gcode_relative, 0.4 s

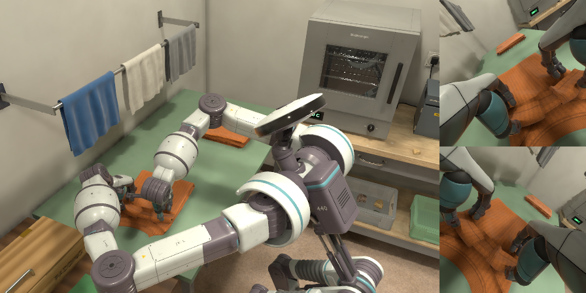R 542 242 856, 1 -1 -100, 49 -87 1, 37, tips 21 30 153, 30 87 154, 6 87 154. L 703 295 857, 0 -3 -100, -29 96 -3, 37, tips 22 -29 153, 30 -86 155, 6 -86 154. Base. Camera -285 977 1938, 49 -66 -57, -80 -61 1

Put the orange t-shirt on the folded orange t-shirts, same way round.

T1 G91 G1 X7.0 Y-2.1 Z15.3 A4.2 B2.6 C1.0 S36.6
T2 G91 G1 X-3.2 Y-6.2 Z13.5 A5.2 B1.7 C0.1 S37.0
